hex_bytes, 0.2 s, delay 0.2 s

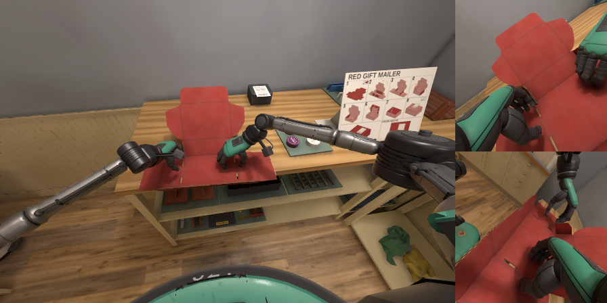R 23 530 400, 0 100 1, -99 0 -12, 47, tips 17 17 124, 21 78 125, 4 80 125, -12 83 122, -27 85 109. L -184 494 388, 14 98 11, -1 12 -99, 39, tips 15 -20 125, 23 -74 126, 4 -73 126, -12 -74 122, -28 -76 110. Base. Head -9 47. Camera 546, 0 75 67, 100 0 0

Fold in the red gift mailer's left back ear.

8008008008008008006F880080080080080080080080080080080080080080080087B7318807E27E06FE9768008008007E87FB7F7800800800800800800800800800800800800800800
